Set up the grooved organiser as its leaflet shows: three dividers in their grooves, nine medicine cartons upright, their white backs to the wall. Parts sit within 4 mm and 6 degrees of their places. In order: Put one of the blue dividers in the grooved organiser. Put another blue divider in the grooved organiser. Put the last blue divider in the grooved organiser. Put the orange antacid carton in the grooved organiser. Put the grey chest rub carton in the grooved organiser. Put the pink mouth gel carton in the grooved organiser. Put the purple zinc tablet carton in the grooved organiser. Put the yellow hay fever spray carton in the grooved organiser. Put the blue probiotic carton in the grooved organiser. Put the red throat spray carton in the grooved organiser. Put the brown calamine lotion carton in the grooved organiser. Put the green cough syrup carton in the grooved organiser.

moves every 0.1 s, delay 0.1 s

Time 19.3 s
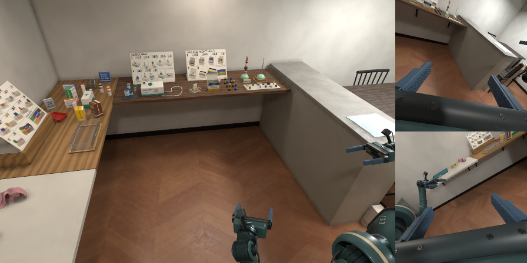C535 R673673443402520493498525597110e762727437 L556696395539522590591477466110e571741313

hold
R500498500 L500498500
R500494500e500493500 L500493500e500493500
R500487500e500487499 L500487500e501486500
R500481500e500481499 L500481500e501480500
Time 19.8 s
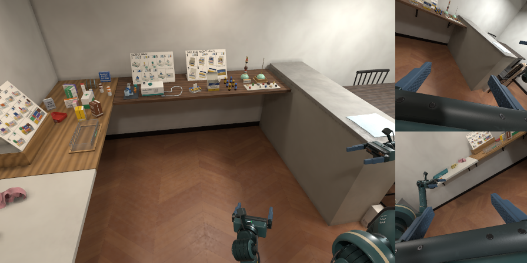C535 R673671444402520493498525597110e762726437 L556694395539522590591477466110e571740313

R500476500e500476501 L500476500e499477500
R500471500e499472504 L500471500e496474500
R500473500e499474503 L500473500e497476500
R500477500e500478501 L500477500e499478500
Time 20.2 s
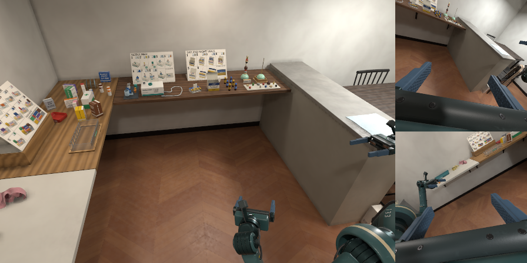C535 R673660444402520493499525597110e762716438 L556683395539522590591477466110e570730313

R500481500e500481499 L500481500e501480500
R500481500e500480499 L500481500e501480500
R500480500e500480499 L500480500e501480500
R500479500e500479499 L500479500e500479500
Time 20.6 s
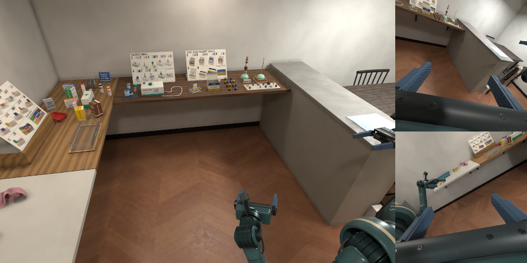C535 R673651444402520493498525597110e762707438 L556675395539522590591477466110e570721313

R500478500e500479500 L500478500e500479500
R500478499e500478500 L500478500e500478500
R500478500e500478500 L500478500e500478500
R500479500e500478500 L500479500e500479500
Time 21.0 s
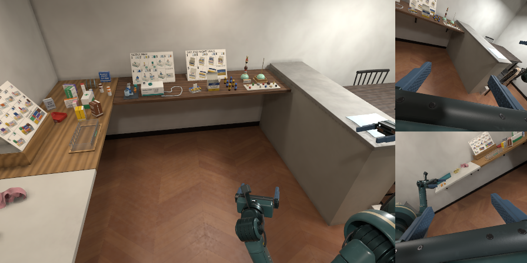C535 R673642443402520493498525597110e762698438 L556665395539522590591477466110e570712313

R500481500e500480499 L500481500e501480500
R500485500e501484497 L500485500e504483500
R500490500e501490496 L500491500e504488500
hold
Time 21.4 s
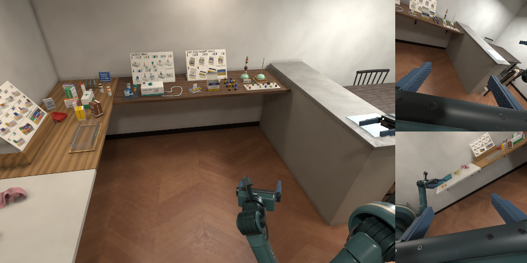C535 R673635443402520493498525597110e762690437 L556658395539522590591478466110e571704313

hold
hold
hold
hold
R500500500
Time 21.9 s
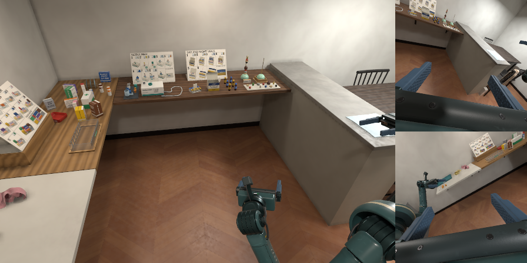C535 R673634443402520493498525597110e762689437 L556658395539522589591477466110e571703313

B503501500
B507502500
B511503501
B514504501
B518505501
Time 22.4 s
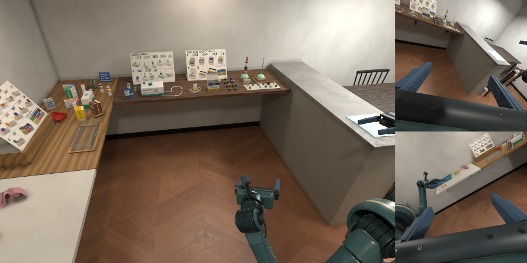C535 R672634445402520493498525597110e761689439 L555658397538522590591477466110e570703315

B521506500
B525507501
B529509501
B532510502
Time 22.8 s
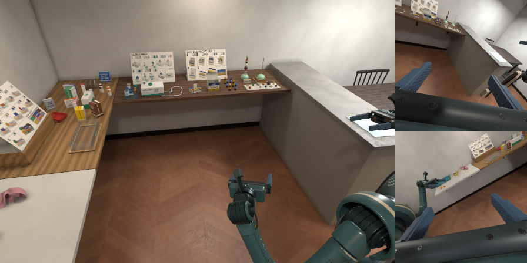C535 R666634453402520493498525597110e755689446 L550658404538522590592478467110e565703322

B535510502
B538511502
B542512501
B545513501
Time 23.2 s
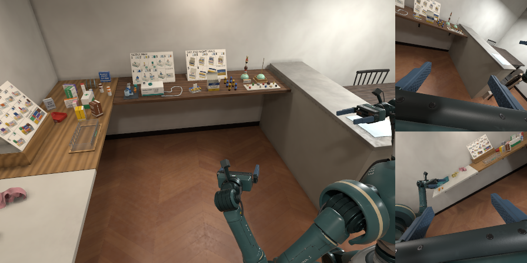C535 R657634465402520492498525597110e746689459 L540658415538522590592478467110e556703334

B548514502
B551515503
B553516502
B556517502
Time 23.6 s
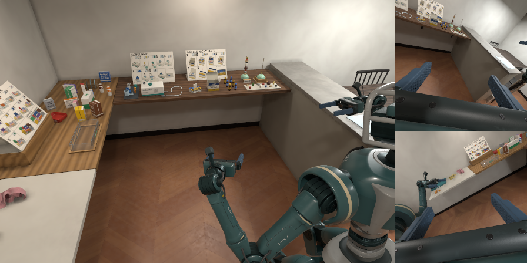C535 R644634482402520492497525597110e733689476 L528658431537522590592477468110e544703350

B558517502
B561518503
B563518503
B565519503
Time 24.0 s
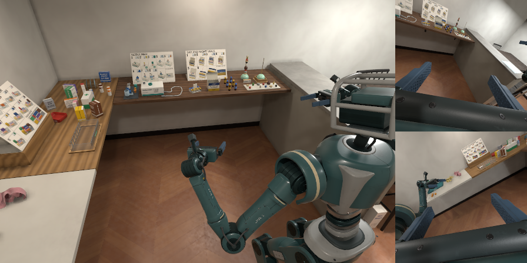C535 R628634502402520491497525597110e717689497 L512658451537522590592478468110e529703370

B568520503
B568520503
L500500500 B569520503
B571521503
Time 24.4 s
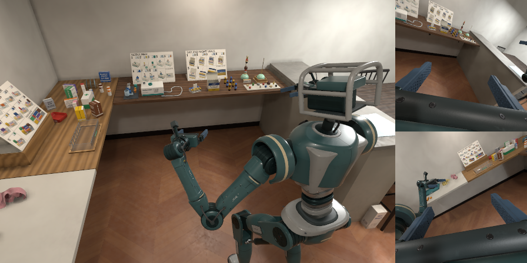C535 R609634525403520490496525597110e698689521 L493658473536522591592477469110e511703392

B573521503
B574522503
B574522503
B575522503
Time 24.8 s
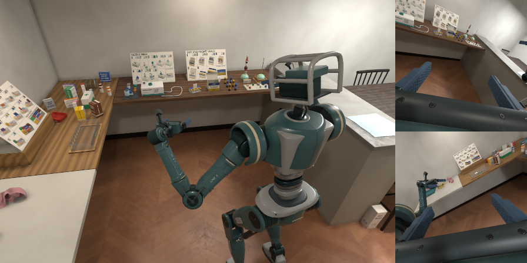C535 R589634550403520490495525597110e678689547 L474658497535522591593477470110e492703416

B576522503
B576522503
B575522503
B575522503
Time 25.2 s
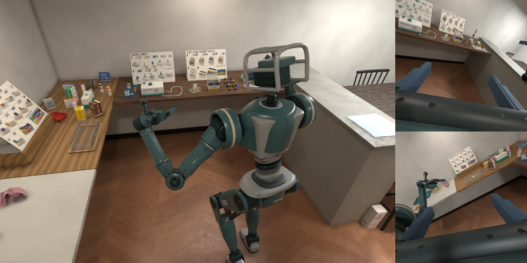C535 R567634577403520489494525597110e656689574 L453658522534522591593477471110e472703441

B575522504
B575522504
B574522503
B573521503
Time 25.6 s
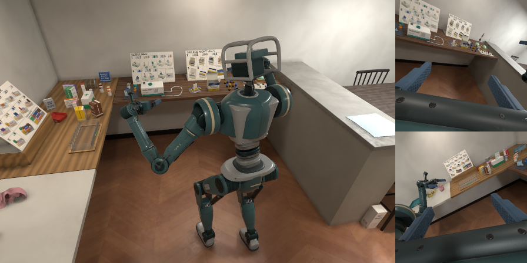C535 R545634602403520488493525597110e635689600 L432658546533522592593477472110e451703466

B572521503
B571521503
B570521503
B568520503
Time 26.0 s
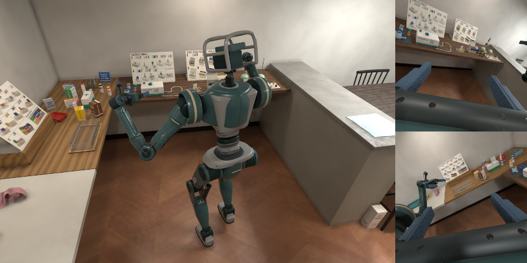C535 R522634629403520487492525596110e608689632 L409658573532522592593477472110e427703495

B566519503
B564519502
B562518502
B560517503
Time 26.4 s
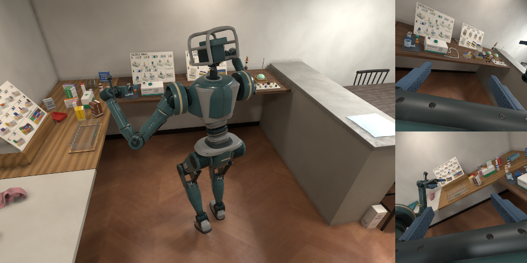C535 R505634649403520486491525596110e594689649 L392658591532522592594477473110e413703511

B557517503
B555516502
B553516502
B549515502
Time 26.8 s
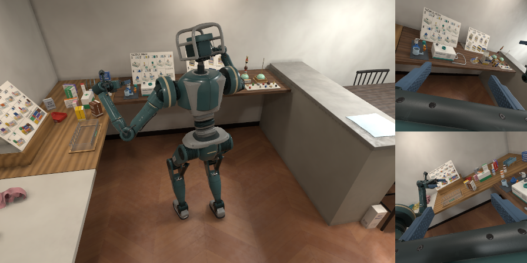C535 R487634668403520485491525596110e577689669 L375658610531522592594477474110e397703530

B546514502
B543512502
B540511502
B538511502
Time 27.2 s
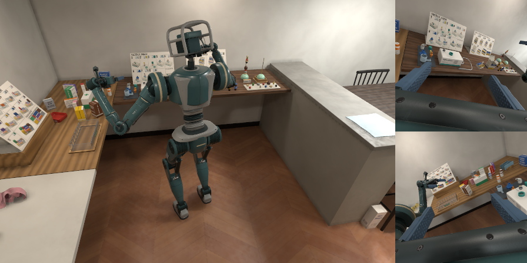C535 R473634684403520485490525596110e563689685 L361658625531522593594477474110e383703545

B534510501
B531509501
B527508501
B523507501
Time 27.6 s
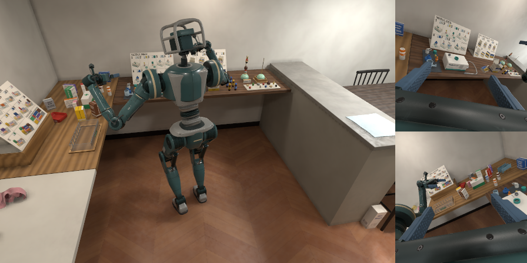C535 R463634695403520484490525596110e552689697 L351658636530522593594477475110e374703556

B520506501
B516505501
B513503501
B509502500
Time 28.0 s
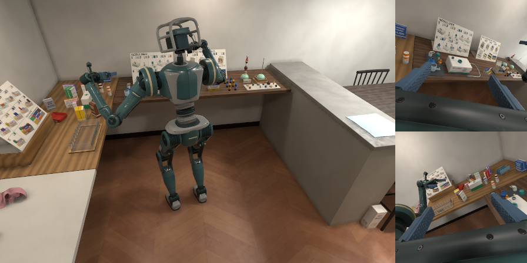C535 R456634702403520484489525596110e546689704 L345658642530522593594477475110e368703563

hold
hold
hold
hold
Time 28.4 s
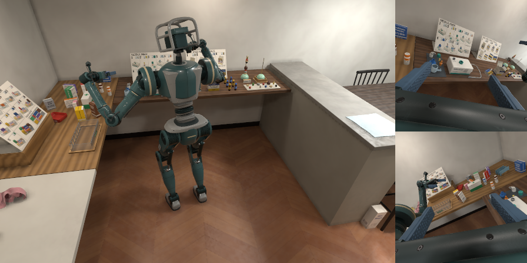C535 R455634704403520484489525596110e544689706 L344658644530522593594477475110e366703564

hold
hold
hold
B501500500
B508502501
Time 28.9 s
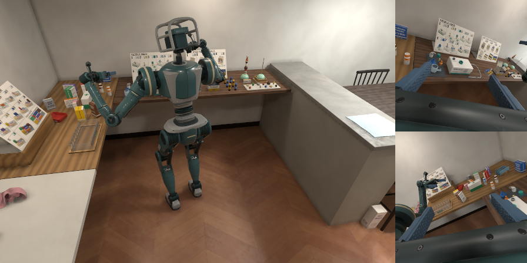C535 R455634704403520484489525596110e544689706 L344658644530522593594477475110e366703564

B518505502
B529509502
B538512503
B547514504
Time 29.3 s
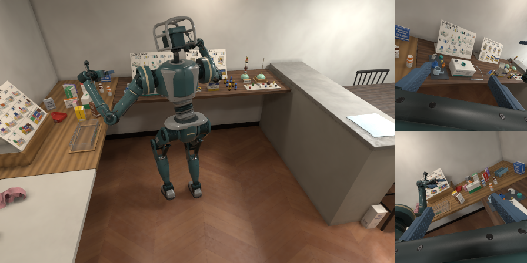C535 R449634710403520484489525596110e540689711 L338658650529522593594478476110e362703569

B554516505
B560518505
B564519505
B566520505
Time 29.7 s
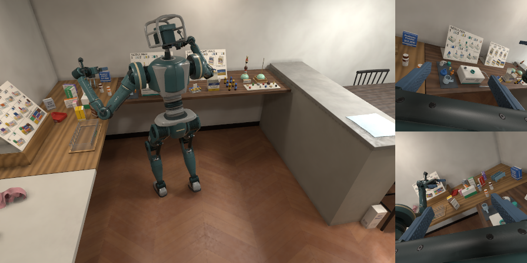C535 R431634728404520482488525596110e523689729 L321658666528522593595477477110e347703585

B567520505
B565520506
B561518506
B556517505
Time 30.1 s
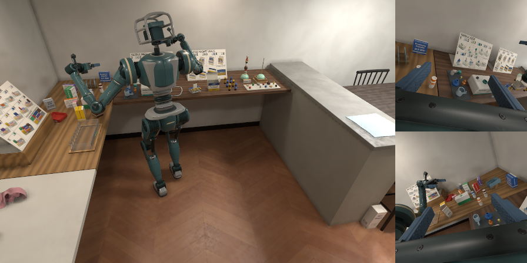C535 R407634752404520480486525596110e496689757 L298658688526522594595477479110e323703609

B550515504
B542513503
B533510503
B523507502
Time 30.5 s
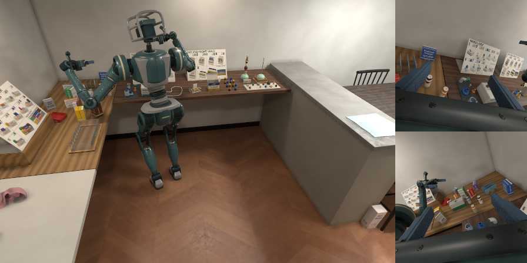C535 R393634764404520479485525596110e484689769 L285658700526522594595477479110e313703619

B512503501
hold
hold
hold
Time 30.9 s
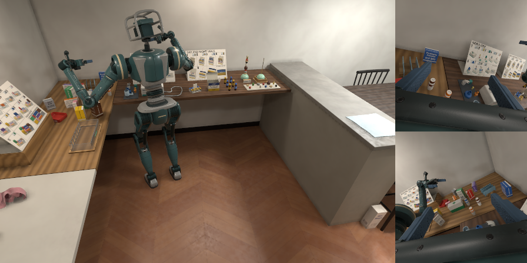C535 R390634768404520479484525596110e479689774 L282658702525522594595477480110e308703624

hold
hold
hold
R502505505501502499500 L498505506499499501460
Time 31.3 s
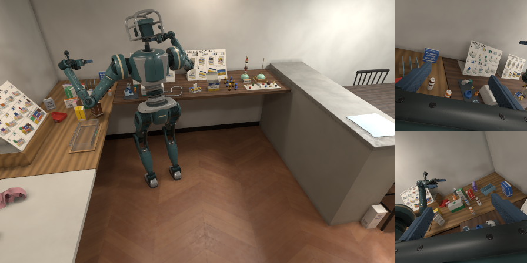C535 R390634767404520479485525596110e479689773 L282658702525522594595477480110e308703624

R505511512501504498500 L494512513498498501460
R509520521502508495500 L490521525495496502460
R513528529503511493500 L486529534493495503460
R516532531504513491500 L483535540492493504460
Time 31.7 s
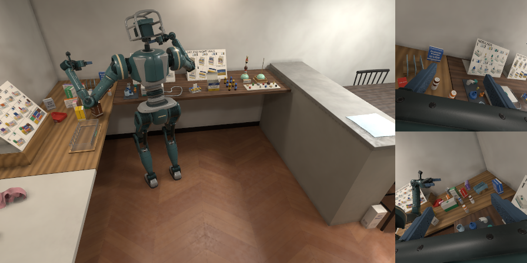C535 R394642775404527490496523597110e486690770 L278666712520529594597479486081e307702624

R518533531504514490500 L481537542491492505460
R519533529503515490500 L481537543489491505460
R520533527502516490500 L481538543488491505460
R521531524501515490500e521500485 L481537542488490504462e482487515
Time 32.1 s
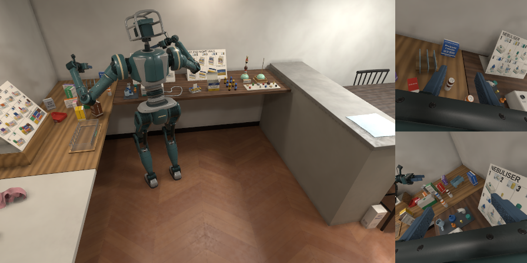C535 R401654786408538509517518597110e495691765 L272680728509542590599484498050e304699626

R522530522501515489500e519499486 L481537541488490503500
R522531520501515489500 L481537541488490503500
R523531518500515489500 L481538541488490503500
R525531516499515490500 L481538541488490502500e491503544
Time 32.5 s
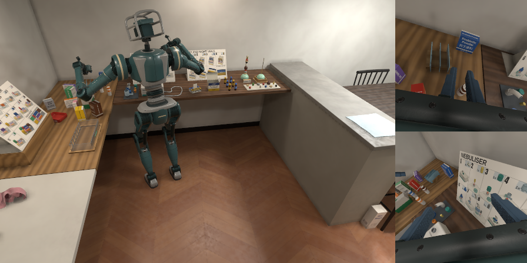C535 R410667795419551529540512591110e503691758 L264696745495558582599490513016e295693635

R526531515499515490500 L481538541488490502500e496508551
R528532513498515489500 L482537542488491501500e500507555
R529532512497515489500 L482536541489491501500e503504555
R531533509497515490500 L484535540490492500500e506501555
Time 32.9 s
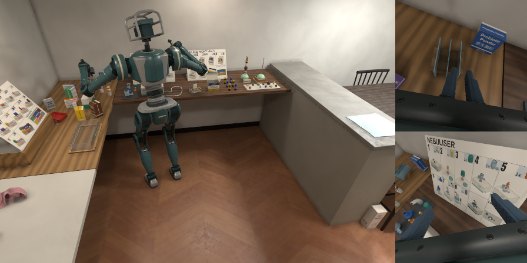C535 R423682802438565544562506578110e512690750 L256714765483571568596496528016e294695661

R533535507496515490500 L486534537491493500500
R534534505496515491500 L489525528494495500500
R533532503496513492500 L493516518496497501500
R526524501497509494500 L496507509498498501500
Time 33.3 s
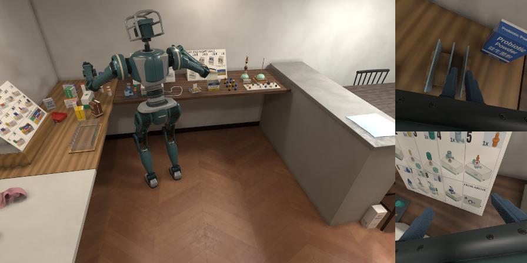C535 R437697804457574552578501563110e516693741 L251725777478578559594500535016e296694678

R517516500498506496500
R508508500
hold
hold
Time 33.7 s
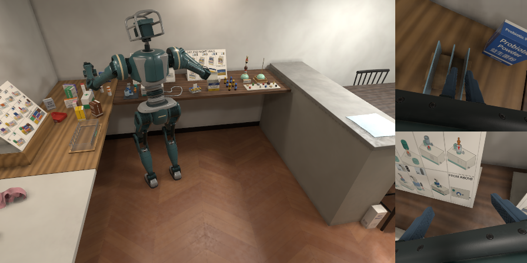C535 R441701804462576552581500559110e517694737 L251725777477578558593501536016e297694679

L505505501500500499500
L508511503499500499500
L506518506
L501522508
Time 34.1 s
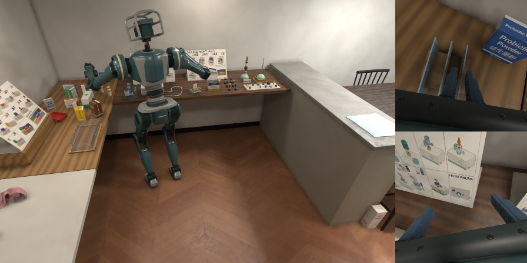C535 R441701804462576552581500559110e517694738 L253728778478579558593500536016e297695679

R500500500 L498518507
L498511505
hold
L500502501
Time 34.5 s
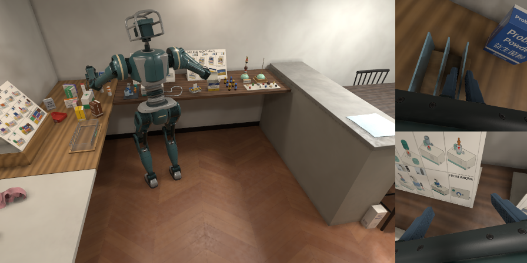C535 R441701804462576552581500559110e517694738 L253735781478579558593500536016e299695682

hold
hold
L500500500500500500484
hold
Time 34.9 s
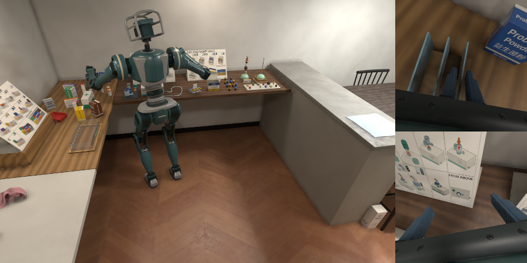C535 R441701804462576552581500559110e517694738 L253735781478579558593500536016e299696683

hold
hold
hold
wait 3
L500496500
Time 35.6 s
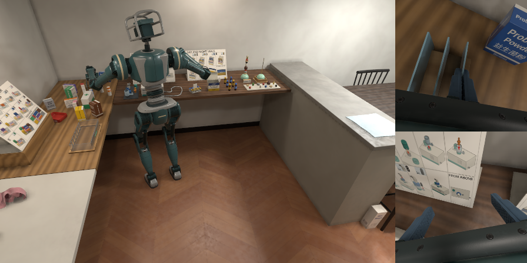C535 R441701804462576552581500559110e517694738 L253735781478579558593500536002e299696683

L500491500
L500482500
L500474500
L499463499500498500500
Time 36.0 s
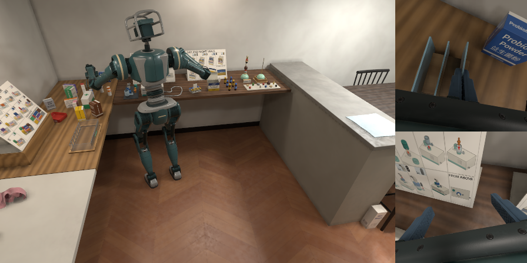C535 R441701804462576552581500559110e517694738 L253730781478579558593500536002e299695682

L498455497500496500500
L494452488500494500500e491489496
L488455476500493500500e490490488
L483466463500493500500e488493476
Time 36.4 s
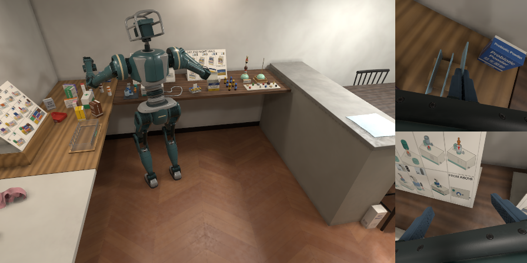C535 R441701804462576552581500559110e517694738 L251711778474578556591500542002e295690681

L479475454500493500500e487495467
L479485449500493499500
L480489447500492500500
L481493446500492500500
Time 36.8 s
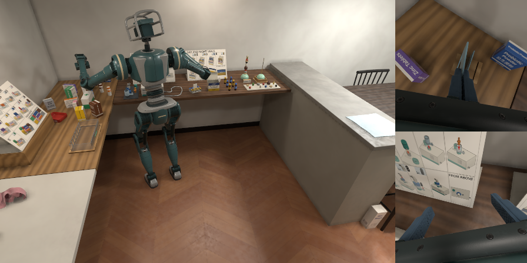C535 R441701804462576552581500559110e517694737 L242702758468578553586500552002e290688669

L482495445500492500500
L484498444500492500500
L486500444499491500500e502493453
L488500443499491500500e506493453
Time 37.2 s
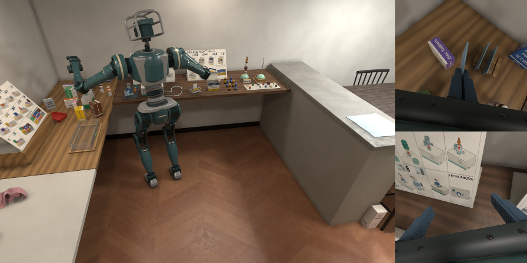C535 R441701804462576552581500559110e517694737 L235700735462578549579500562002e288686648

L490500442500491500500e509493454
L493500442500491500500e513498458
L495500443499491500500e518507466
L497501442499490500500
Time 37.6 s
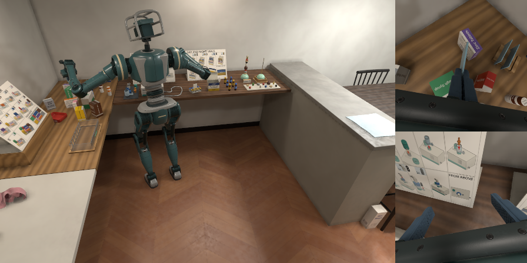C535 R441701804462576552581500559110e517694737 L231700708455578543569500572002e294685626

L498502440500490499500
L501502439500490499500
L504502439499490500500
L507502440499489500500
